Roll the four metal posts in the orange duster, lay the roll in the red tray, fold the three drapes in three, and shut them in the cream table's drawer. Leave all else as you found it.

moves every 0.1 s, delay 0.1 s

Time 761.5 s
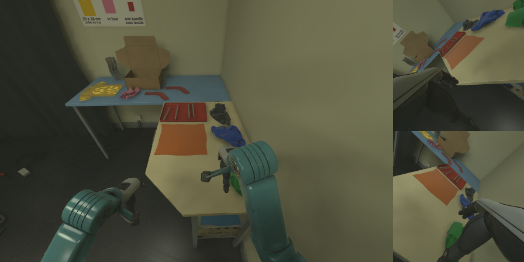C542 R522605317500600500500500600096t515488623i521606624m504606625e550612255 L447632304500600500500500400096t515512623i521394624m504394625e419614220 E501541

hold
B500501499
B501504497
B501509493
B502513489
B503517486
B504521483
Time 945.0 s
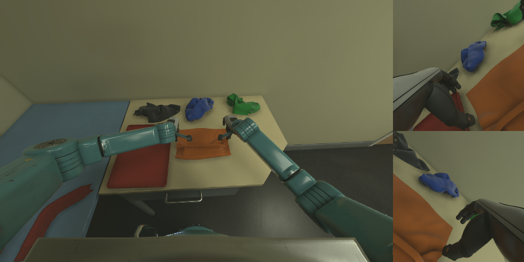C552 R537642364499598518493482598065t515507624i521587625m504587625e580601270 L473643360499598517506517402065t516494624i521414625m504413625e416580289 E500552

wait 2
Lt503498500i500497500
Lt526485500i501488499m500492501
Lt549460489i503465489m500474500
Lt552437471i504456481m500450490
Lt527425456i505458475m500446478
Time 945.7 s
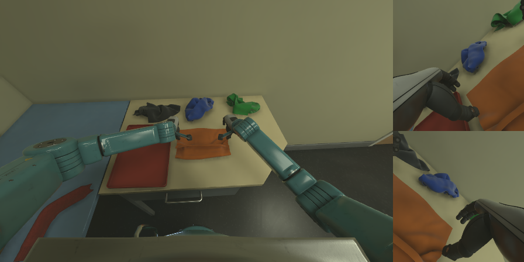C552 R537642364499598518493482598065t515507624i521587625m504587625e580601270 L473643360499598517506517402061t562461617i523383617m504387626e416580289 E500552

Lt493434456m500461477
Lt481460473
Lt487484489i501495495m500493493
Lt493495498
Rt503501501i500502500
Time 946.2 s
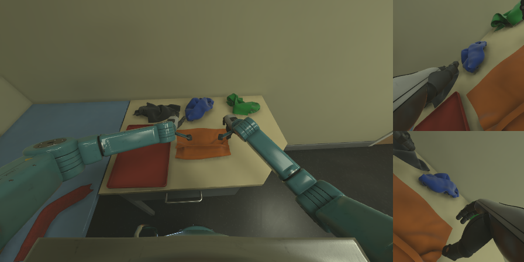C552 R537642364499598518493482598065t515507624i521587625m504587625e580601270 L473643360499598517506517402030t559398574i527357598m504348603e416580289 E500552

Rt526515500i501512499m500509501 Lt497499501
Rt550540489i503535489m500525500 Lt498500500
Rt553563471i504544481m500548491 Lt501500500
Rt527575456i504541475m500550482 Lt500500499
Rt493566457m500537481
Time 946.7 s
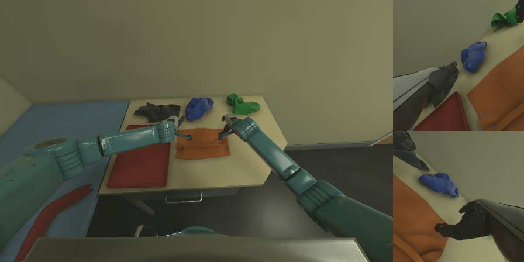C552 R537642364499598518493482598057t571551609i524625613m504622623e580601270 L473643360499598517506517402030t556396574i527356597m504347602e416580289 E500552

Rt481541472i502511490 Lt499500500
Rt485516490i501505495m500509492
Rt492504499m500506494
R500500498 L501500498
R498501495501500500500 L503501495501501500500
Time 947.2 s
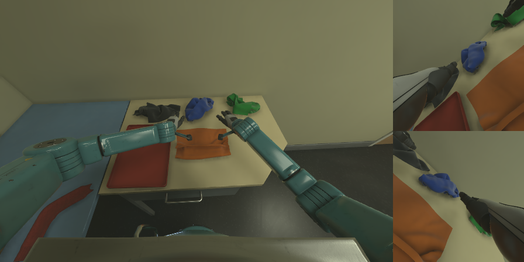C552 R537642364498598518493482598029t557603574i527643598m504652603e580601270 L473643360499598517506517402030t555396574i527356597m504347602e416580289 E500552

R496504490502499500500 L505504490502502500500
R493507483504498500500 L508506484504503500500e497506495
R490508477505497500500 L511508477505503500500e498508493
R488510472506496501500 L513510472506504500500
R487510470506496501500 L514512470507504500500
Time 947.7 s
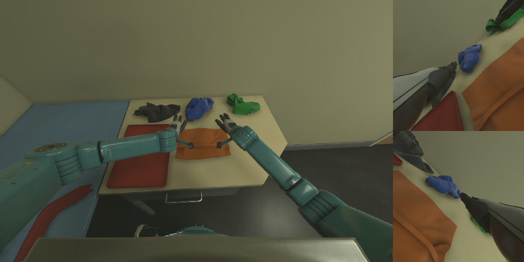C552 R533646354497597525489475596029t556604574i527643597m504653602e582605260 L479646351500597525501525403030t555396574i527356597m504347602e415584285 E500552

R487511468506496501500 L515512470507504500500
R487511469507496501500 L516511470507504500500
R487511469507495501500e502507470 L515512470507504500500e503513489
R488511471506496501500e501506473 L514512471506504499500
R490512475505497500500 L512512475505504499500
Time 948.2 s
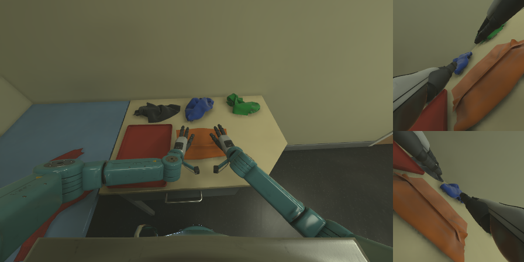C552 R527651339493593535483464592029t556604574i527643597m504653602e583610244 L486651337502593536495536407030t555396574i527356597m504347602e416592278 E500552

R492513480504497500500 L509512480504503500500
R495512486 L505512486
R498513490 L503513490501501500500
R499513493 L501513493
R500512494 L500512494
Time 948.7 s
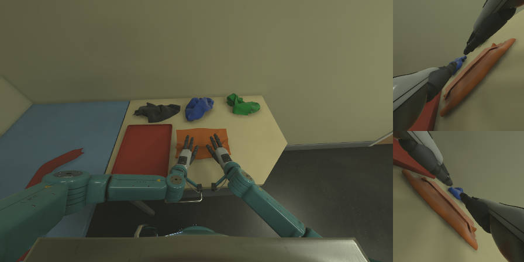C552 R524658330492592539480460589029t556604574i527643597m504653602e581611236 L489658328504591541491541409030t555396574i527356597m504347602e418596274 E500552

R500511495 L500511495
R500509497 L500509496
R500506498 L500506497
R500503499
R500501499
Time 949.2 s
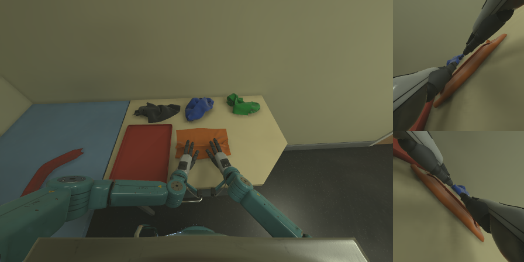C552 R524662329492592539480460589029t556604574i527643597m504653602e579612234 L490662326504591541491541409030t555396574i527356597m504347602e420598272 E500552

L500500500
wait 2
L500501500
R500501500 L500502500
R500502500 L500502500
R500504500501500501500 L500503500
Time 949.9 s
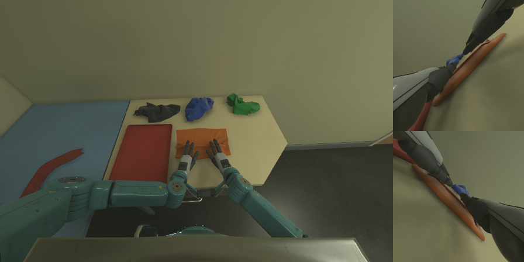C552 R524662329492592539480460589029t556604574i527643597m504653602e579612233 L490663326504591541491541409030t555396574i527356597m504347602e420598272 E500552

R501504499 L499504499
R500504499 L499505499
R500504499 L500505500
R500504499 L500504500
R500504499 L500504499
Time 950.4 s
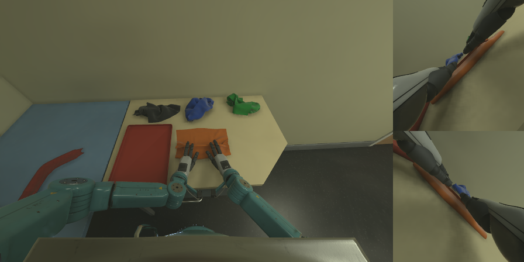C552 R524664328491591540481459589029t556604574i527643597m504653602e578612232 L489665326504591541491541409030t555396574i527356597m504347602e421599271 E500552

R500503500 L500503499
R500502500 L500502500
hold
hold
hold
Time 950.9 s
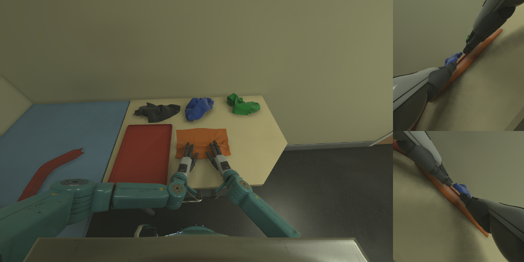C552 R524665328491591540481459589029t556604574i527643597m504653602e577612232 L489666326504591541491541409030t555396574i527356597m504347602e421599271 E500552

hold
R500501500 L501501500
R500502500 L500502500
R500502500 L500502500
R500502499 L500502500
L500502500
R500502500 L500502500
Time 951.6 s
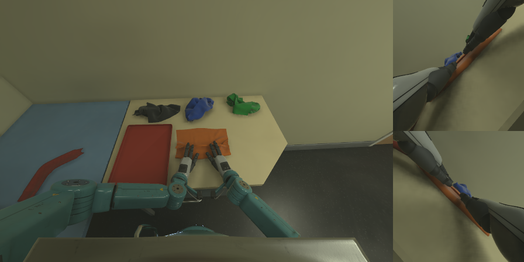C552 R524666328491591540481459589029t556604574i527643597m504653602e577612232 L489667326504591541491541409030t555396574i527356597m504347602e421599270 E500552

L500502500
R500501500 L500502499
hold
hold
Li499502501
hold
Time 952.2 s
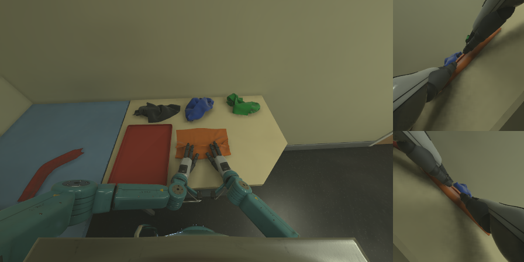C552 R524667328491591540481459589029t556604574i527643597m504653602e576612232 L489668325504591541491541409030t555396574i527355596m504347602e422600270 E500552

R500501500 L500501500
R500502500 Li500502502
R500502500 L500502500
R500502500 Li500502503
R500503500 L499502500
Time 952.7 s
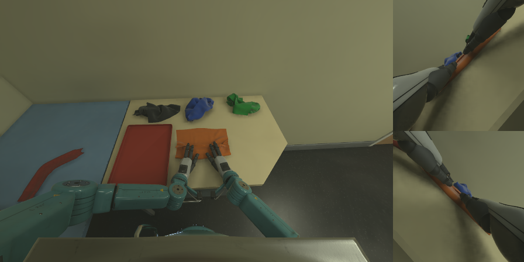C552 R524667328491591540481459589030t556604574i527644596m504653602e576613232 L489668326504591541491541409030t555396574i527356595m504347602e422600270 E500552

Li500503504
R500502500i500499501
L500502500
Ri500498502 Li500504505
hold
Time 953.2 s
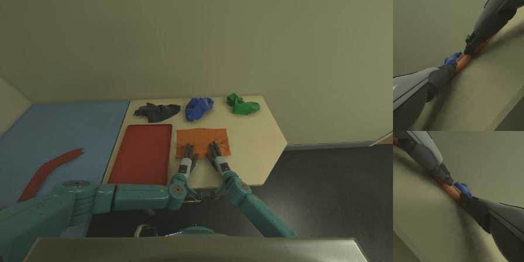C552 R524668328491591541481458589030t556604574i527645595m504654601e575613231 L489668326504591541491542410030t555396574i527355595m504347602e422600270 E500552

Rm501499501
Ri500497503 Li500505506
Li500505505
R500501501i500497504 L500502501
R500502503 L500502503i500505505
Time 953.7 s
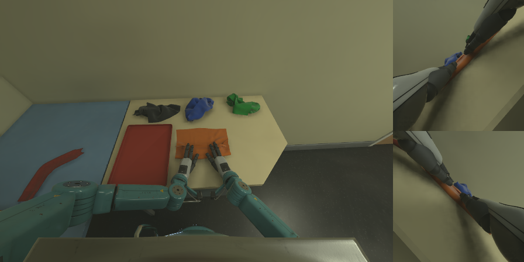C552 R524668328491591541481458589030t556604574i527645595m505654602e575613232 L489668326504591542491542410030t555396574i527356596m504347601e422600270 E500552

R501502505 L500502505
R501501506 L499502506i500505506
R500502507i499496504m499500500 L499502507
R500502507 L500502507
R500502507500499500500i499496504 L500502508499499501500
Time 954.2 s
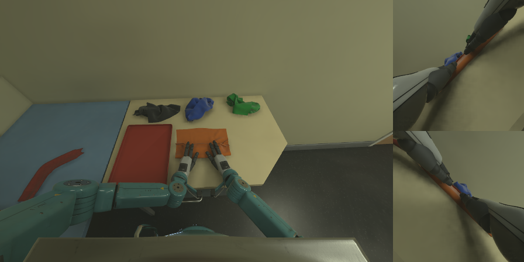C552 R524668332490591541481458589029t556604574i526644596m504653602e575613234 L489668329504591542491542410029t555396574i527357597m504347602e423600271 E500552

R500502507i500496505 L499503508i500506507
R500501508 L500502507t500500501
R500501507 L500501507
R500501507i500499502 L500502508
R500502507t499500501i500499500 L500502508
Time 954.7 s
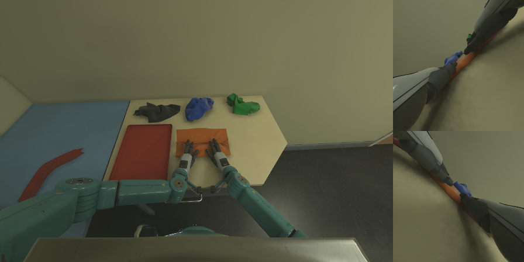C552 R524668335490590541480457588028t556604574i527642599m504653602e574613237 L489668332504591542492542410028t556396574i527359599m504347602e424599272 E500552

R500502508500500499500 L499502508i500503503
R501502508i500497502 L499503508499500500500i500501501
R501503507i500499500 L499503508i500501500
R500503507 L500502507500500501500t499501502i500500499
R500503507499500500500i500500498 L500501507
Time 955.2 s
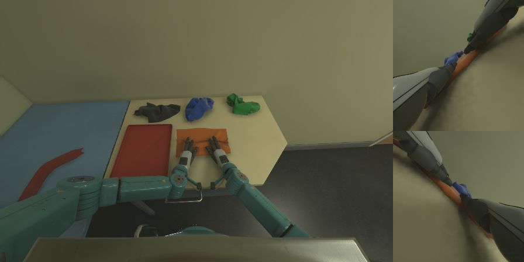C552 R524668339490590543480456588029t555604575i526642599m504653602e573613240 L489668336504590543492543410027t555396574i527360600m504347602e425599273 E500552

R500502507t501500500i500501497 L500502508i500498498
R501502507i500501498 L499502509i500498498
R500502507i500499499 L499502508t500501501i500498498
R500501507t501500500i500499498 L500502508t501501501
R500502508i500500496 L500502508i500499499
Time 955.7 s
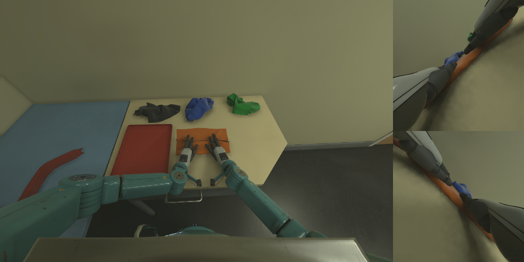C552 R524668342490590542480457588028t557604574i526641600m504653602e572612243 L489668340504590543492543410029t555396574i527357597m504347602e426598274 E500552

R500501508500500500500i501502495 L500502508500500500500
R500501507t501500500i500502498 L499501508
R500501507t499500500i500500502 L499501508500499501500
R500501507 L500502507
R500501505501500499500t500500501i500500501 L500502505500500501500
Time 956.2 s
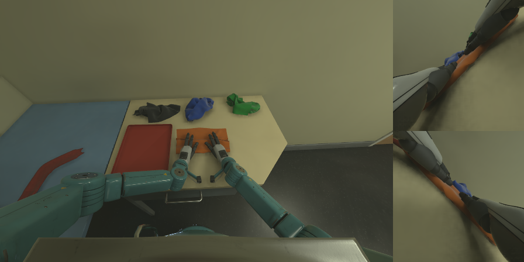C552 R524668346490590542480456588029t558603574i527642598m504653602e571612246 L489668343504590543492543410029t556396574i527357597m504347602e428598275 E500552

Rt498500501i500501499 L500502503
Rt498500501
Rt498500501i500501499
hold
hold
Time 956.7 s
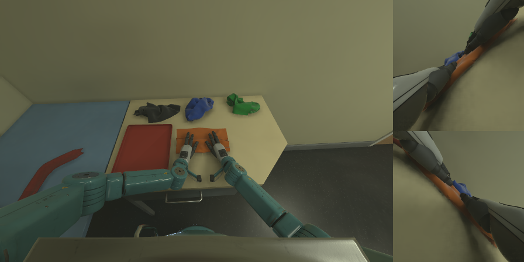C552 R524668346490590543480456587029t555604574i527644597m504653602e570612246 L489669344504590543492544410029t556396574i527357597m504347602e428598275 E500552

hold
L500501501t499501502
R500502502t501499500 L500502502
R500502504 L500502504
R501502505 L500502506t499501502
R500502507t501499501 L500502507t497500502
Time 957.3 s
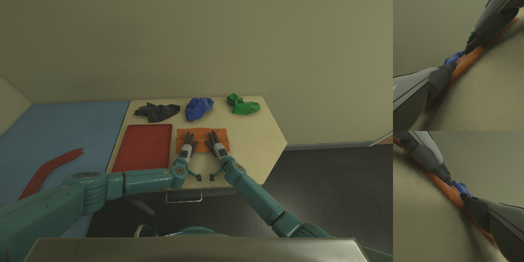C552 R524668348490590543480455587029t555604574i527644597m504653602e570612247 L489668345504590543492544410029t554396575i527357597m504347602e428598276 E500552

R500501508 L500502508t497500501
R500502509 L499502509t498500501
R500502509 L499502510
R500502508t500500501 L499502509t499500501
R501502508 L499502509
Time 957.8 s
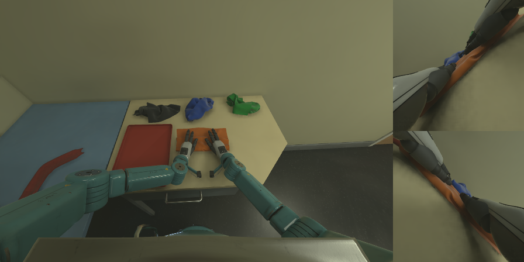C552 R523668351490590543480455587030t556603574i527644597m504653602e569611251 L489668349504590543492544410029t552395575i527357597m504347602e430597277 E500552

R501502509499501500500 L499501509t499500500
R500501509t499500501 L500501509
R500501509 L500502509
R500502508 L500502509t497499501
R500501508 L499501509501500500500t496499501
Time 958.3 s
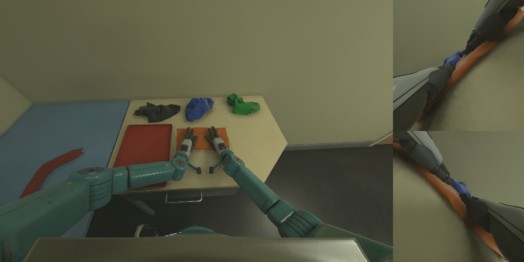C552 R523668356490590543480456588029t556604575i527644597m504653602e567610255 L489668353504590543492543410028t551395575i527357597m504347602e432596278 E500552

R500501508 L499502509t499500500
R500502509 L499502510t501501500
R500502509 L500501509
R500502508 L500502509t501500500
R500501508 L500502509
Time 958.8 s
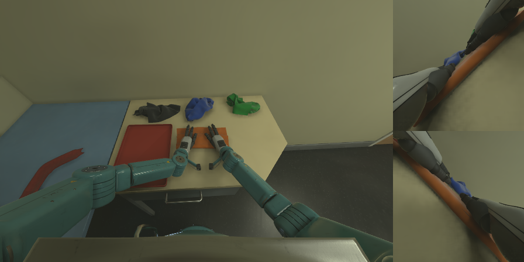C552 R523668360490590543480456588029t555604575i527644597m504653602e565609259 L488669357504590544492544411028t550395574i527357597m504347602e435596279 E500552

R501501508 L500501509
R501501509 L500501509t499500500
R500501508 L499502508t500501500
R500501508t499500500 L499502508
R500501507 L500502507t499500500
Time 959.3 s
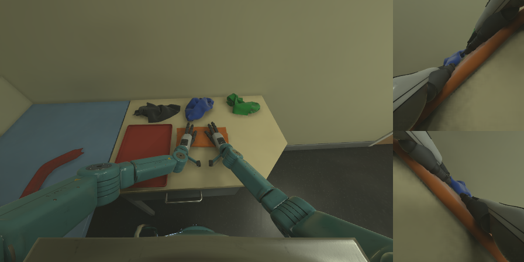C552 R523668364490590543480456588029t555604575i527644597m504653602e563608263 L488669361504590544492544411028t550395574i527357597m504347602e437595281 E500552

R500502505 L500501505
R500502503t501500500 L500501503
R500501502 Lt499499500
hold
hold
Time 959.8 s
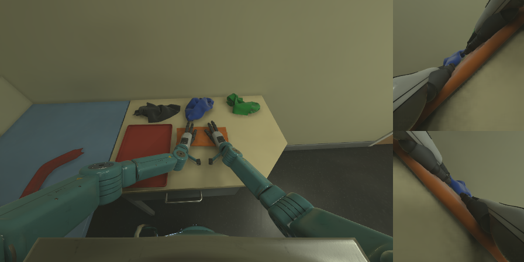C552 R523668365490590543480456588029t556604574i527644597m504653602e562607264 L488668362504590544492544411027t549394574i527357597m504347602e438595281 E500552

Rt501500500 Lt501500500
Lt502501500
Rt501499500
Rt497501501 Lt501501501
Rt496501501 Lt500500501
Rt493502501 Lt501501501
Rt496501501 Lt500500501
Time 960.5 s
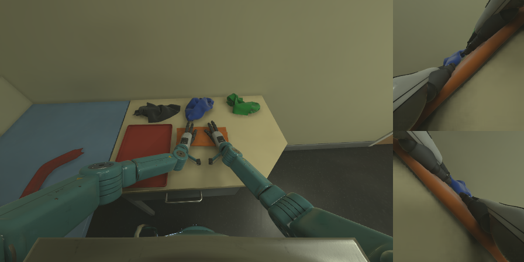C552 R523668365490590543480456588029t554605574i527644597m504653602e562607264 L488668362504590544492544411028t550395574i527357597m504347602e438595281 E500552

Rt501499500 Lt500501500
Rt504499500
Rt504498500
Rt504499500 Lt499499500
hold
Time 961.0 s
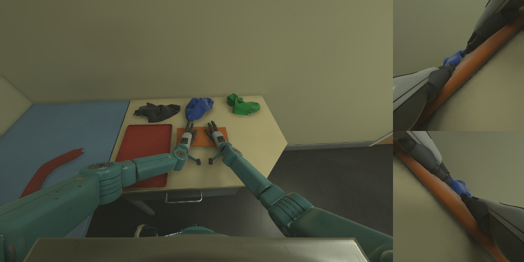C552 R523668365490590543481456588029t555604574i527644597m504653602e562607264 L488668363504590544492544411028t550395574i527357597m504347602e438595281 E500552

hold
R500500500 L499500500t501500500
R501498499 L499498500500500501500t502501500
R501494498 L499495499
R501491497500500500500t499500500 L499491497499500500500
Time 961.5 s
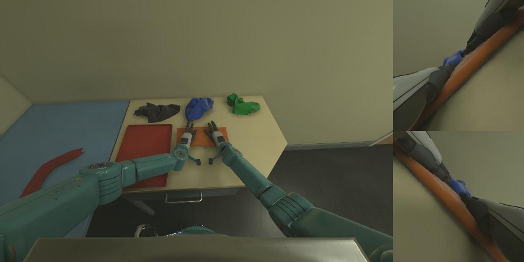C552 R524668364490590543480456588030t557603574i527644597m504653602e564607263 L488668362503590544492544410028t551395574i527357597m504347602e437595281 E500552

R501488495499500499500 L499488495t504501500
R502486495498500499500t499500500 L498487495498500500500
R501486494498500500500 L498486495498500501500
R502486494498500500500 L498486494498500501500t502500500
R502486491497500499500 L497486492498500500500
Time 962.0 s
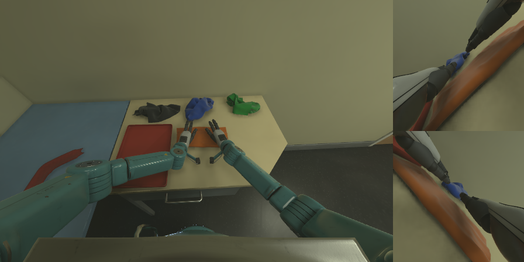C552 R524661361491591540480459589030t556604574i527644597m504653602e572607262 L487661359503591541491541409029t555396574i527357597m504347602e429593281 E500552

R503486489 L496487489498500500500
R504488485497500500500 L495488486497500500500t501500500e483494501
R506489482497500500500 L494489483497500500500t499500500e482494500
R507489480497500499500 L494489481497500501500
R507490478496500499500 L493491478496500501500
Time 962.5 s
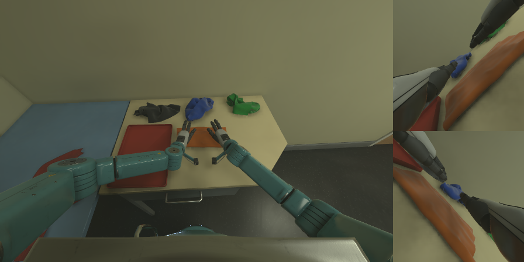C552 R527654354492593536480463591030t556604574i527644597m504653602e582606257 L485655352503593537491537408029t556396574i527357597m504347602e420590281 E500552

R507490477496500499500 L493490478496500500500
R507490477497500499500 L493490478496500500500
R508490477497500499500e518496489 L493490478496500501500
R508490477496500499500 L493490478497500501500
R507490478496500499500 L493490478497500501500e485495497
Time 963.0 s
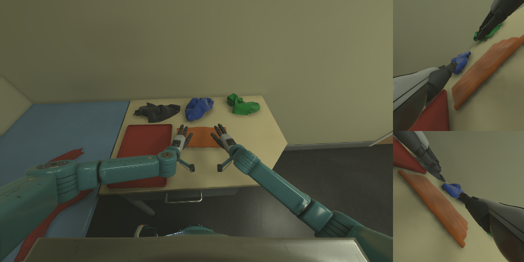C552 R531649341494595530479469593030t556604574i527644597m504653602e591605251 L481649340502595531491531405029t555396574i527357597m504347602e411589278 E500552

R507491478496500500500 L493491478496500500500e486494497
R507491480497500500500 L493491481496500500500
R506493483497500499500 L494493484
R503495488 L496495489498500501500
R502497493 L498497493
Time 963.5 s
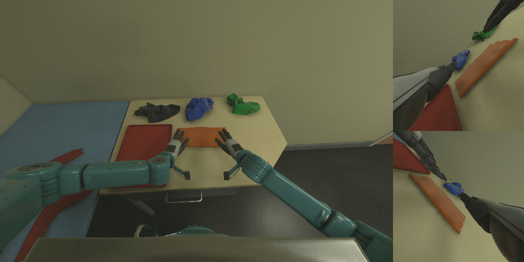C552 R535644330495597525479475594030t556604574i527644597m504653602e597603246 L478645329502597525491525404029t555396574i527357597m504347602e405587276 E500552

R501499497499500500500 L499498497499500500500
R501499499
hold
R500500500
hold
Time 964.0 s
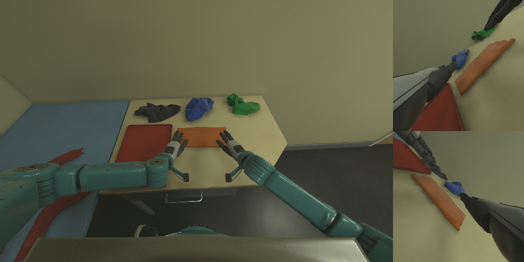C552 R535644329495597524479476595030t556604574i527644597m504653602e598603246 L477644328502597525491525404029t555396574i527357597m504347602e404587275 E500552

R499501503 L501501502
R498503506501500500500 L502503505501500500500
R496505511502500501500 L504505511502500500500
R494507515503500501500 L506507515503500499500
R493509520504500501500 L508509519503500499500
R492510524504500501500 L508511522504500500500e515503507
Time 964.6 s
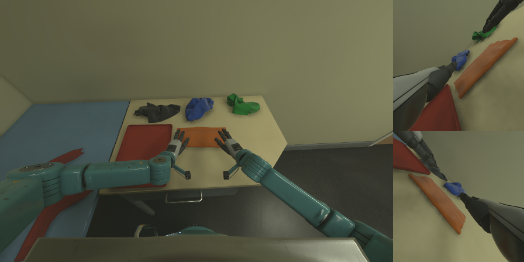C552 R533646335494596527479472594030t556604574i527644597m504653602e593605249 L479647333502596528491528404029t555396574i527357597m504347602e408589277 E500552

R492511525504500501500 L509511524504500500500e516503508
R492511525504500501500 L509511524504500499500e517503506
R491511524504500501500 L508510524504500499500e517504505
R491510525504500501500 L508510524504500499500e518504505
R492511525504500501500 L508511523504500499500e520504504
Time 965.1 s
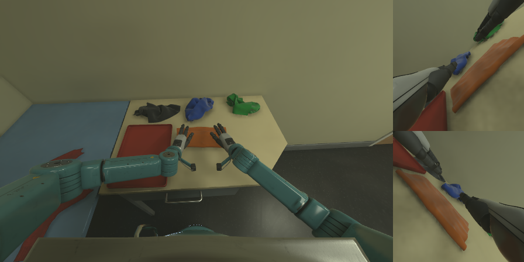C552 R528652348493594533480466592030t556604574i527644597m504653602e584606256 L484653346503594534491534406029t555396574i527357597m504347602e418590280 E500552

R493510525505500501500 L509511523505500499500e521504504
R493511520504500501500 L508511520504500499500
R494512516503500500500 L506511516503500500500
R496510513503500500500 L504511512503500500500
R498510509 L502511508
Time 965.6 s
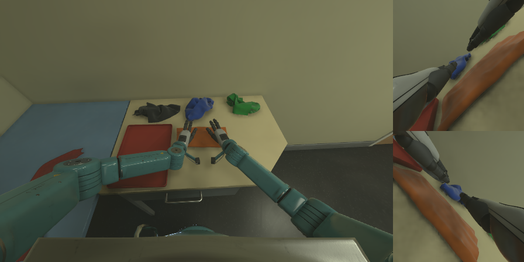C552 R524658359491591539480460589030t556604574i527644597m504653602e574607261 L488658357503592540492540409029t555396574i527357597m504347602e428592282 E500552

R499510506502500501500 L501510506502500499500
R499511504 L501510504
R499511503501500500500 L501511503501500500500
R499510504501500500500 L501511504501500500500
R499509504 L501510504502500500500
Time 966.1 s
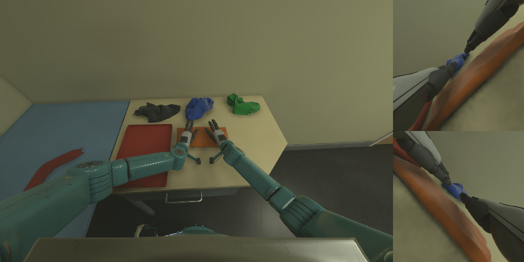C552 R524663363491590542480457588030t556604574i527644597m504653602e568607262 L488664360504590542492543410029t555396574i527357597m504347602e434594281 E500552

R499509503501500500500 L501508503
R500506502 L500506502
R499504501501500500500 L500504501
hold
hold
